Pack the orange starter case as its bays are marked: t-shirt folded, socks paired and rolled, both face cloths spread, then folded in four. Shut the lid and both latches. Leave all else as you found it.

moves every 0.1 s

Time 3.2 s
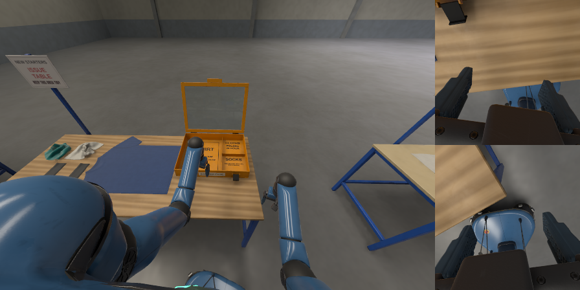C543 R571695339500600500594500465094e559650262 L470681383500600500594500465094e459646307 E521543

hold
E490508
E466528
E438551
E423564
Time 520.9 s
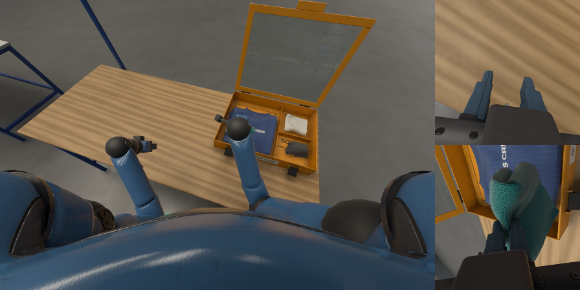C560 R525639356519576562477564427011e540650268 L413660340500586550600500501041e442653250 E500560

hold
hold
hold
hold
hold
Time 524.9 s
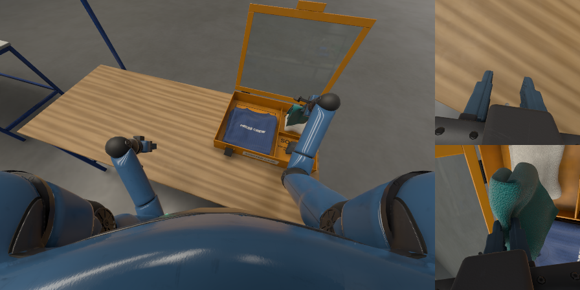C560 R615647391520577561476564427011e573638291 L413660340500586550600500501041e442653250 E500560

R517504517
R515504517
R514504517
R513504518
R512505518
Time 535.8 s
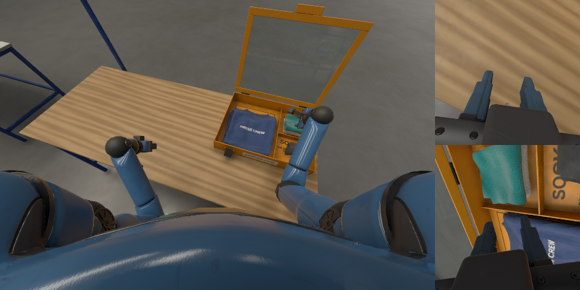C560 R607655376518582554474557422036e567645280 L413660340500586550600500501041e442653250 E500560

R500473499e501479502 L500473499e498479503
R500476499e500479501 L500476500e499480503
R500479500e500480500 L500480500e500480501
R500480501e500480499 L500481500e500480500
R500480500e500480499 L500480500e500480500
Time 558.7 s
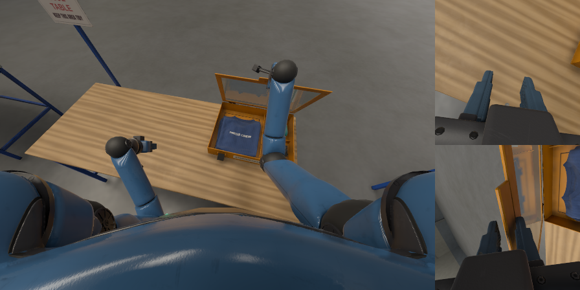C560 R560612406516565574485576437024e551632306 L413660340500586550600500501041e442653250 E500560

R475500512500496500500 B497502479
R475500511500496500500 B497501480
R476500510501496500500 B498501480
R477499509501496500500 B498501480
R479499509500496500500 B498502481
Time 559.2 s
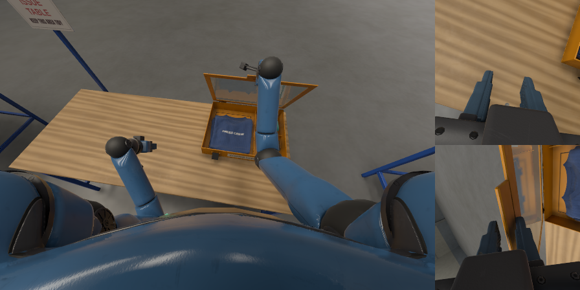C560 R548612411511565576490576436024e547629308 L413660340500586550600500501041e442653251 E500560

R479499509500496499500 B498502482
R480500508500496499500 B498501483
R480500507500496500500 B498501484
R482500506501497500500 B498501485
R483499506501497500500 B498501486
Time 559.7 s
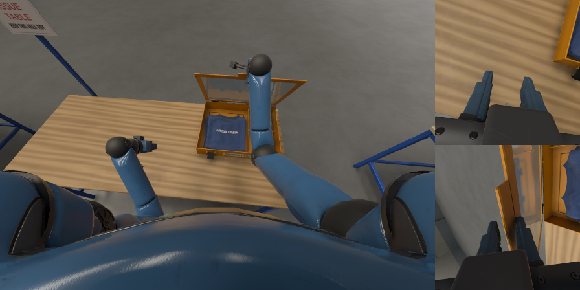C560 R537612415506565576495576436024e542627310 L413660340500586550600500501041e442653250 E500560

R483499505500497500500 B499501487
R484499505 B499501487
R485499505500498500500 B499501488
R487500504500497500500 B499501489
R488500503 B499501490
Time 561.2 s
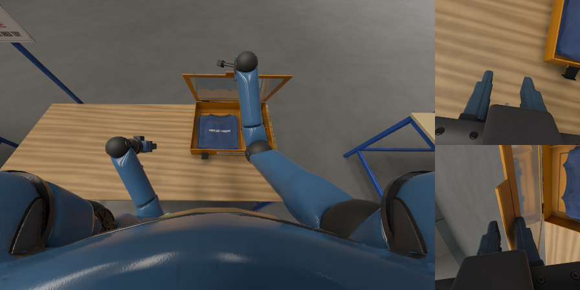C560 R522612418500565576500576435024e536623312 L413660340500586550600500501041e442653250 E500560

hold
R500504492 L502502500501502502500
R500509484501500500500 L504504500501504504497
R501511480502501500500 L506505499502505505500
R501511480 L507505499502506505500
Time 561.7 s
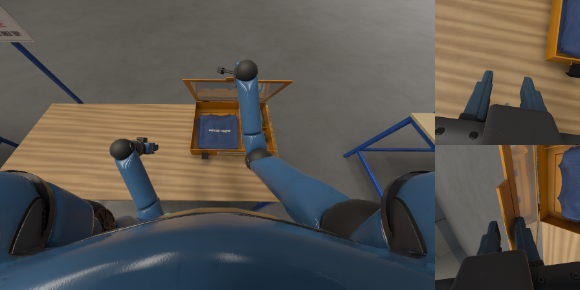C560 R522616412500564577499577436024e537628307 L415662340498585552600506495041e443653247 E500560

R501511481502500500500 L507506499502506505500
R501512482 L507506499502506506500
R501512482501500499500 L508507499502506506500
R501513483502500499500 L509508500501506505496
R500513483 L510508500501507506500
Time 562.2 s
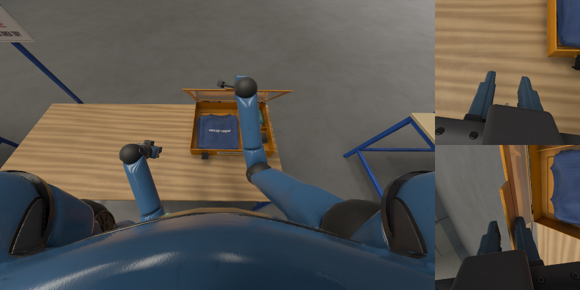C560 R522623402500562579500579438024e538637297 L420666340495584555597516483034e446653241 E500560

R500514483502501500500 L511509499502507507497
R500513484 L512510499502507507500
R500514484502500500500 L512511499502508507497
R500515484 L513511499503508507500
R500516484502500500500 L514511499503508507500
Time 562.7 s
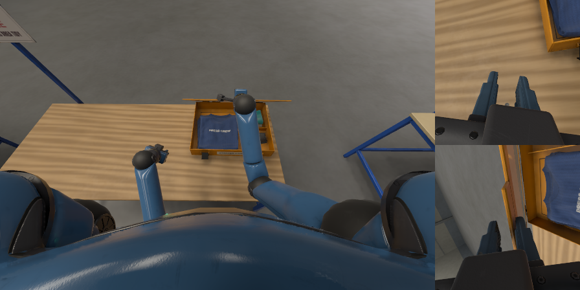C560 R522630394501559580499580441024e540644285 L426671340492581559591529472028e447652232 E500560

R500516485502500500500 L514512499502508507500
R500516486502500500500 L513512499503508507495
R500516486502500500500 L514512499503508506500
R500516486502500500500 L514512499502508506500
R500517486 L514512499502507507500
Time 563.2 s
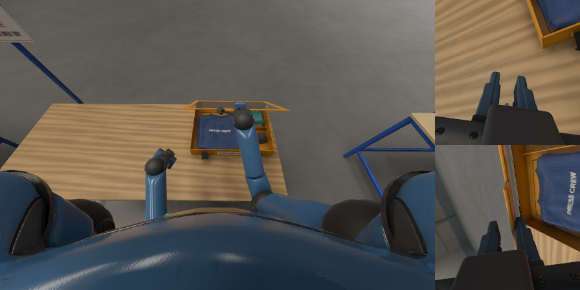C560 R522641385501556583499583444024e543649273 L434679339491576564581543459023e446651224 E500560

R501517486502500500500 L514513499502507507495
R501517487 L514512499503508507500
R500517487502500499500 L514512499503508507500
R500517487502500499500 L515512499502508507500
R500518487502499500500 L515512499502508507495
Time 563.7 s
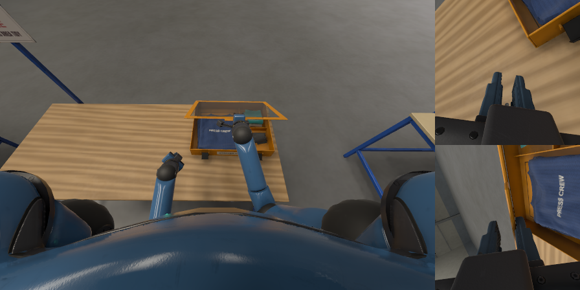C560 R522650378501554584500584446024e546652261 L441685339491573568568554451018e442649219 E500560

R500518488502500500500 L515513498502508506500
R500519488 L515513498502508506497
R500519488501500500500 L515512499503508507500
R500519488502500500500 L516512499503507507500
R500519489 L516512499502507507500
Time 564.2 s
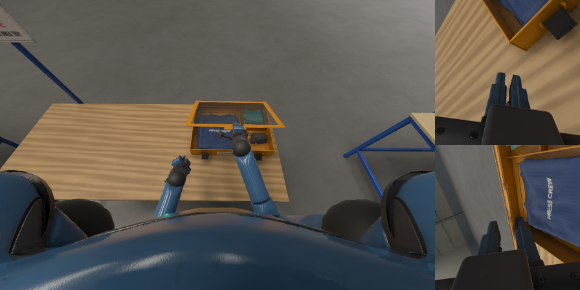C560 R522660372501551586499586449024e550653250 L450692338492568573553565445009e438649217 E500560

R500520489501500500500 L516512499502508507500
R500520490 L516512499502508507500
R500520491 L515513499502508507503
R500521491 L515513500502508506503
R500522491 L516513500502507506491
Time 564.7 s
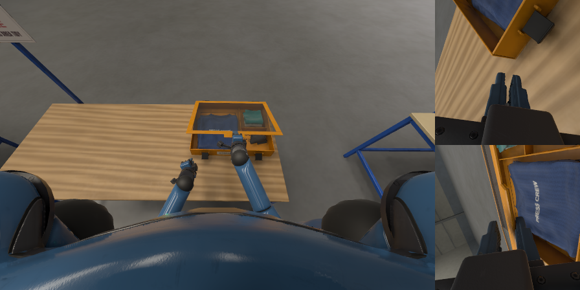C560 R522674366501550586499586450024e553653243 L459700338494564577534573441009e434649220 E500560

R500522492 L516513500502507506500
R500522492 L516513499502507507500
R500522493 L515513499502507507500
R500522494 L514512500502507506500
R500520494 L513512500502506505500
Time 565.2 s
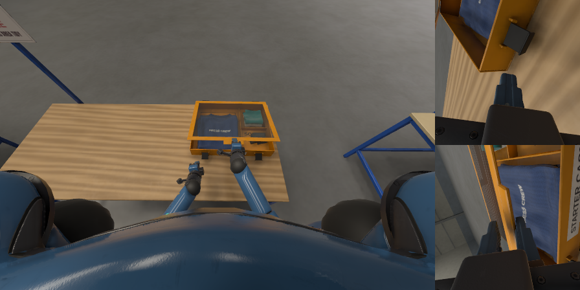C560 R522686362501550586499586450024e555653239 L467708338497560580516579441000e431650224 E500560

R500519495 L511511499501505504500
R500517496 L509510499501505503500
R500516497 L508510500501504503500
R500515497 L507509500501503503500
R500514498 L507508500501503503500
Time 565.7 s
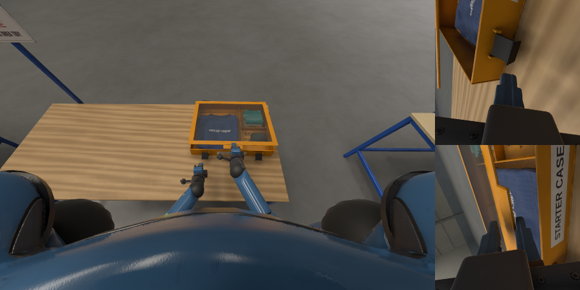C560 R522696361501550586499586450024e555653238 L472713338499558581507581442000e431651228 E500560

R500514498 L507508501501503503500
R500513498 L506508501501503502500
R500512498 L505508500500503502500
R500511498 L504507501500502502500
R500510498 L503506501
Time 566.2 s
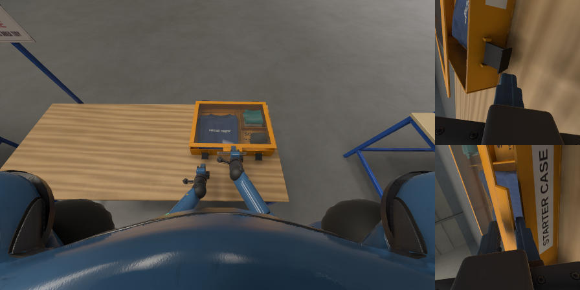C560 R522703360501550586499586450024e555653239 L475717339500558582501582442000e433651230 E500560

R500509499 L502505501500501501500
R500505499
hold
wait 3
L499500499
hold
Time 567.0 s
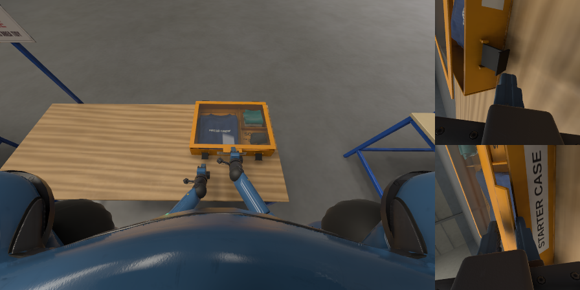C560 R522705359501551586499586449024e555653239 L475718339501558582499582442000e433651231 E500560

hold
hold
R500501500501499499500 L500500502503500500518
R500503500 L501501504505500500535
R501504500 L502501505506500500500
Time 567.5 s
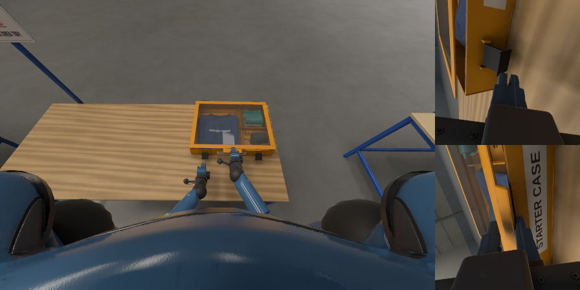C560 R522706360500550587500587450024e555653240 L475719340500555584499584445003e433652232 E500560

R501503500 L502501505506500500540
R501503501 L501500505505500500532
R501503501 L501500505505500500532
R501502501501500500500 L500499506506500500500
R501502501 L500497507506500500517
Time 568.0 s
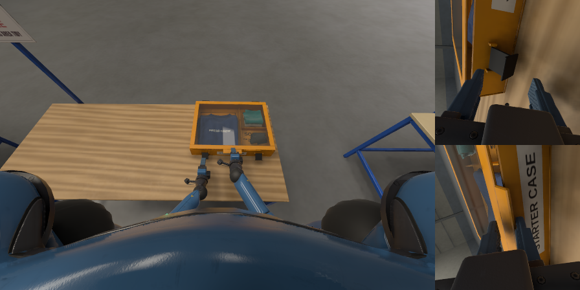C560 R522708360500550587500587450024e555653240 L476719343500545589499589455064e435652234 E500560

R500502501 L500496508506500500500
R500502501 L501496508505500500508
R500501502 L501497507505500500500
R500501502 L500498507505500500503
R500501502 L500499507504500499500
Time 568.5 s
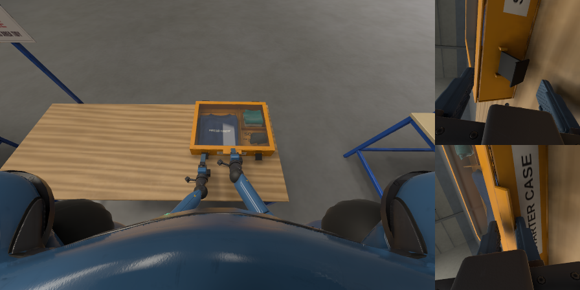C560 R522710360500550587500587450024e554653241 L476717347501535594500594465089e437653237 E500560

R500501502 L500499507503500499503
R500501503 L500500506502500500500
R500501503 L500501506502500501500
R500501502 L500500506502500500500
R500501502 L500500505502500500500
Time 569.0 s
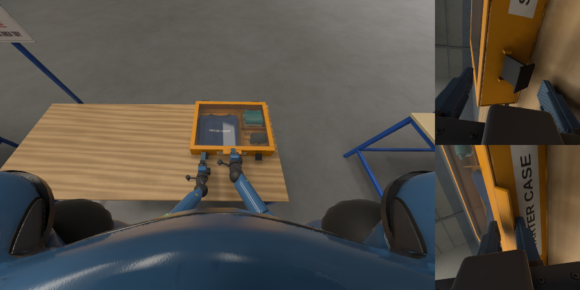C560 R522711360500549587500587451024e554653242 L476717350501531595500595469092e439653240 E500560

L500501503
R500501501
hold
hold
L500499500
R500503499
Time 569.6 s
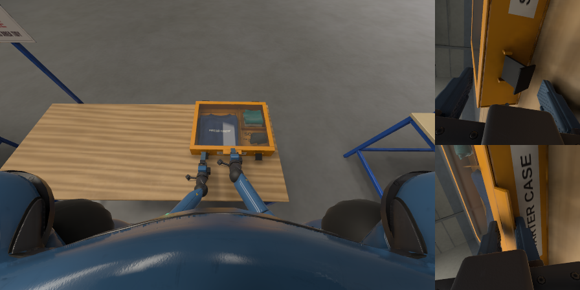C560 R522711361500549587500587451024e554653242 L476717351501530595500595470092e440653241 E500560

R500506499
R500507500
R500507500
R500508500
R501508500
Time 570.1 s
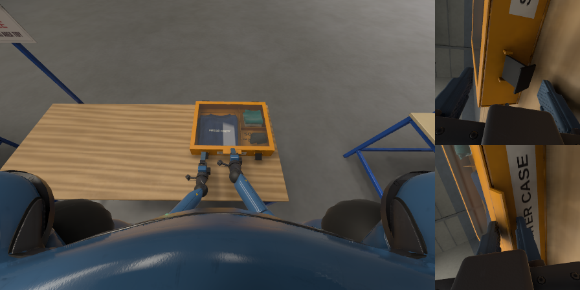C560 R522713361500548588500588452025e553653244 L476717352501530595500595470092e440653242 E500560

hold
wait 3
R500508500
hold
hold
L500501503
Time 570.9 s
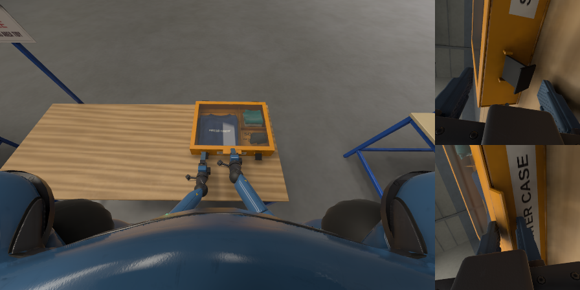C560 R522713361500547588500588453025e553653243 L476717352501530595500595470092e440653241 E500560

L500502505
L499502506499500500500
L499502507
L500502507
L501502507
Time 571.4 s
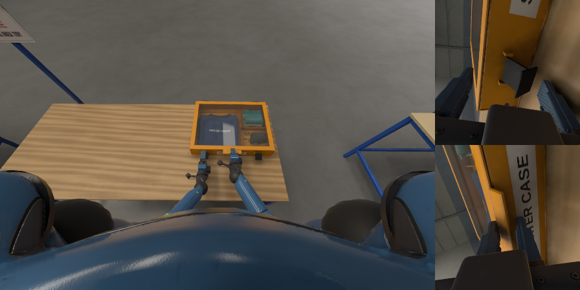C560 R522713361500547588500588453025e553653243 L476718354501531595500595469092e441653243 E500560

L500502506
L500501507
L500500507
L500500507
L500501506
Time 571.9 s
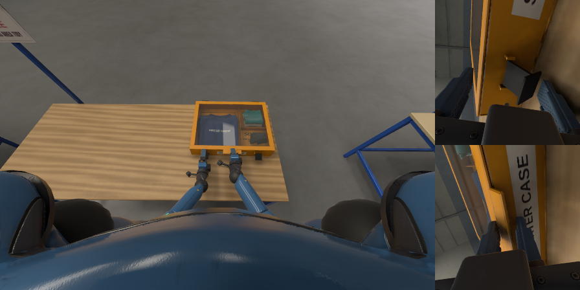C560 R522713361500547588500588453025e553653243 L476718357501531595500595469092e443653246 E500560

L500501506
L500501507
L500501508
L500500507
L499500505
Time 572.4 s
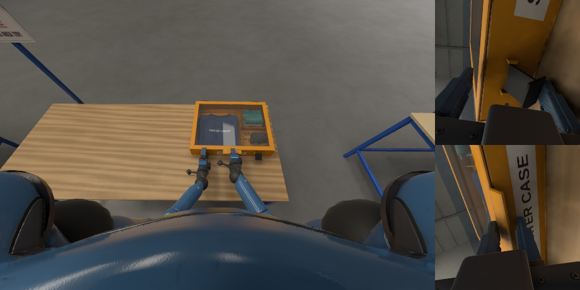C560 R522713361500547588500588453025e553653243 L476719360501531595500595469092e444653248 E500560

L499500504
hold
hold
R500509500
L501498502
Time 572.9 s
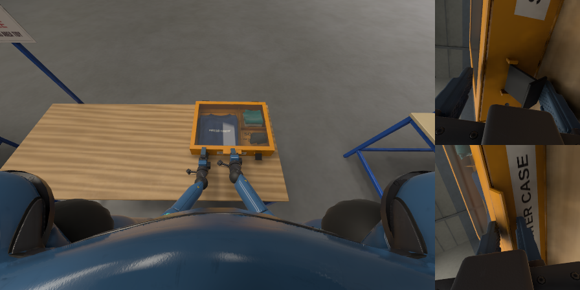C560 R522713361500547588500588453026e553653243 L476719361501531595500595469092e444653248 E500560

L501496501
L501495500
L501494501
L501494501
L501494500
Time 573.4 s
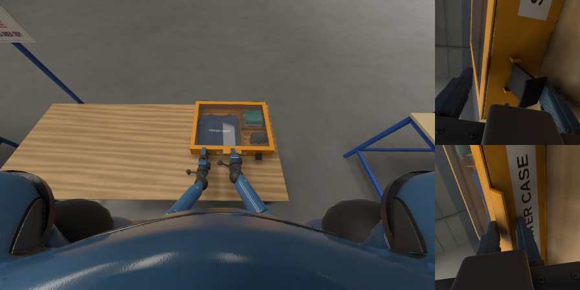C560 R522713361500547588500588453026e553653244 L476717359501532595499595468092e443653246 E500560

L501494500
L500495499
L500496498
L500496498
L500496498
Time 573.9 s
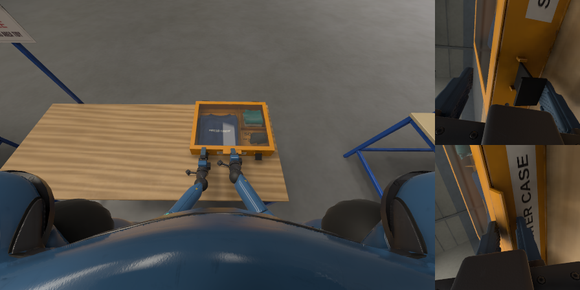C560 R522713361500547588500588453026e553653244 L476713358501531595500595469092e442653244 E500560

L500496498
L500496499
L500496500
L500495500
L500495500
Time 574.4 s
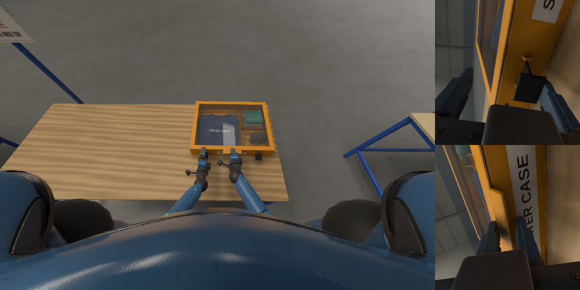C560 R522713361500547588500588453026e553653244 L476711357501531595500595469092e440653241 E500560

L500495500
L500495501
L499495502
L499496502
L500495503
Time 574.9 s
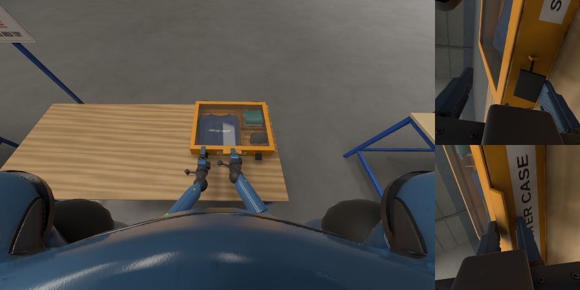C560 R522713361500547588500588453026e553653244 L476708356501531595500595469092e439653240 E500560

L500495503
L500495503
L500495504
L500496504
L500496505
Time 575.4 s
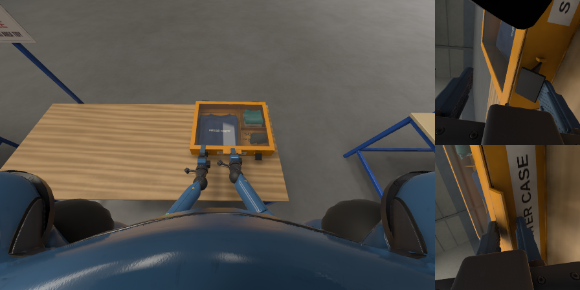C560 R522713361500547588500588453026e553653244 L476705357501531595500595469092e439653239 E500560

L500496505
L500496505
L500496505
L500496506
L500497505
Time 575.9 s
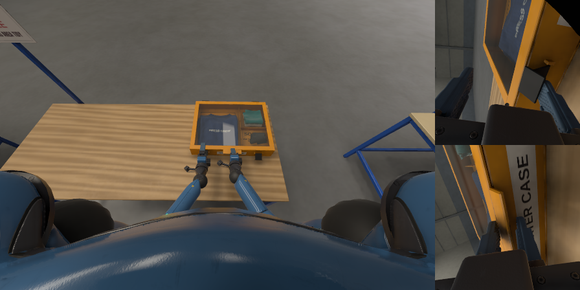C560 R522713361500547588500588453026e553653244 L476702359501531595500595469092e439653240 E500560

hold
hold
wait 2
L499501502
L499502503
L500502503
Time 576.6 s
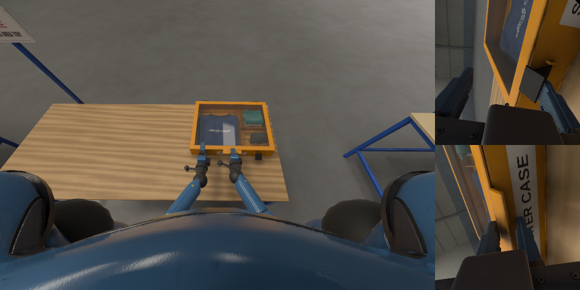C560 R522713361500547588500588453026e553653244 L476702360501531595500595469092e440653240 E500560

hold
hold
hold
L500500503
L500499505
L499498506
